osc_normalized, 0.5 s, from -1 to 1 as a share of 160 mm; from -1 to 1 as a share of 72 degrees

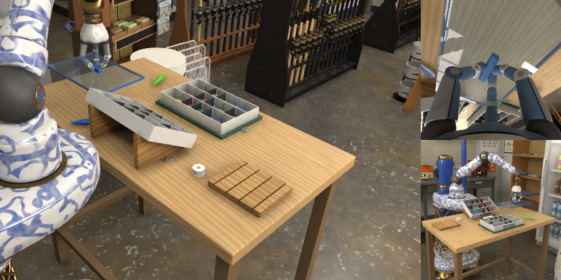R 476 374 96, 0 1 -100, 100 1 0, 7, tips 0 -19 146, 7 5 143, -4 6 146. Base. Camera -218 -768 647, 63 56 -53, 69 -72 6

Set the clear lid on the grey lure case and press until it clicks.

[0.086, -0.144, 0.145, 0.000, 0.000, 0.000, 0.90, 0.000, 0.000, 0.000, 0.000, 0.000, 0.000, 0.000, 0.000, 0.000, 0.000, 0.000, 0.000]
